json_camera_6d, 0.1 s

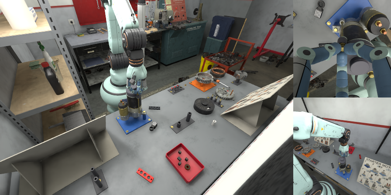R -44 -31 660, 1 76 65, -79 -39 47, 5, tips 0 -10 145, 9 7 144, -9 5 146. Base. Camera 658, -1 -76 -65
{"arm": {"position": [-0.044, -0.031, 0.660], "rotation": [-0.609, 0.517, -0.602, -0.793, -0.390, 0.467], "gripper": 0.005, "thumb": [0.000, -0.010, 0.145], "index": [0.009, 0.007, 0.144], "middle": [-0.009, 0.005, 0.146]}, "base": [0.000, 0.000, 0.000]}

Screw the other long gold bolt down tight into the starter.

{"arm": {"position": [-0.044, -0.028, 0.659], "rotation": [-0.609, 0.515, -0.603, -0.793, -0.389, 0.469], "gripper": 0.009, "thumb": [0.000, -0.014, 0.146], "index": [0.011, 0.008, 0.144], "middle": [-0.012, 0.006, 0.146]}, "base": [0.000, 0.000, 0.000]}
